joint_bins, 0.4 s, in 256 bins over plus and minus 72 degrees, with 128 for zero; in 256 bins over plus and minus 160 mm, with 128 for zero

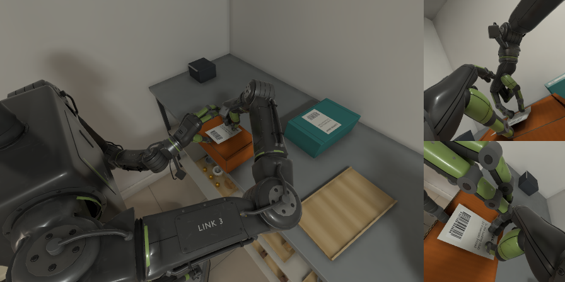R joints 73 19 -70 77 91 -68 -33, 514 27 914, 0 1 -100, 8 100 1, 19, tips 16 30 124, 23 64 125, 6 65 124, -9 41 63, -21 39 57. L joints 5 11 -55 124 -79 -58 67, 437 23 968, 92 3 -38, -38 -1 -92, 96, tips 17 18 121, 24 -100 126, 7 -101 125, -10 -40 65, -22 -39 57. Torso joints 385. Base. Camera 183 -376 1428, 34 56 -75, 81 -58 -7

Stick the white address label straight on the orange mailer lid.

128 128 128 128 128 128 128 62 128 128 128 128 128 128 128 128 128 127 128 129 128 128 129 125 128 126 132 124 127 127 255 126 118 132 128 128 128 128 128 128 128 128 128 128 128 129 128 128 128 128
